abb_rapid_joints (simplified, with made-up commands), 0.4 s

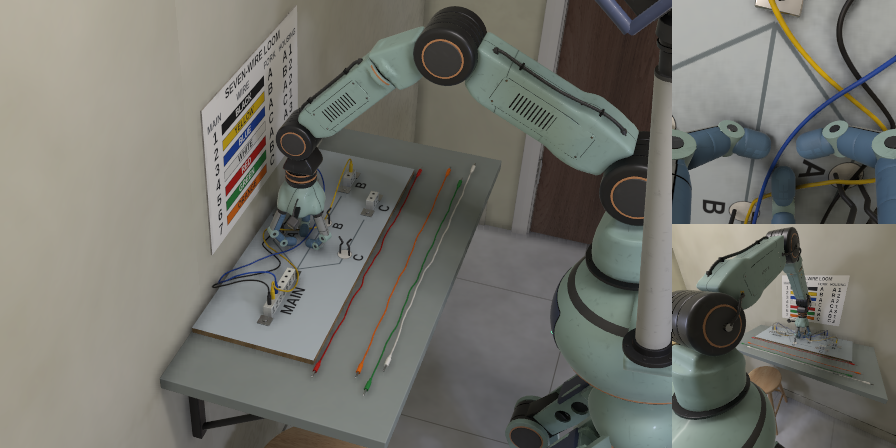R joints 1 49 81 0 43 17, 568 -6 11, 0 0 -100, 95 -31 0, 22, tips 0 -19 132, 17 9 132, -17 9 132. Torso joints 274. Base. Camera -9 1444 1254, 26 -75 -61, -94 -34 2
MoveAbsJ [0.5,49.1,80.6,0.0,42.6,17.4], v10, fine, tool0;
g_MoveTo 22.2;
Set_thumb [0.0,-19.4,132.2];
Set_index [16.5,9.1,132.0];
Set_middle [-16.8,9.2,132.1];
Set_torso [274.3];
Set_base [0.0,0.0,0.0];

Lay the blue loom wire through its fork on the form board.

MoveAbsJ [0.5,49.2,80.6,0.0,42.6,17.4], v10, fine, tool0;
g_MoveTo 9.5;
Set_thumb [0.0,-12.4,132.6];
Set_index [10.1,5.8,132.5];
Set_middle [-10.3,5.8,132.5];
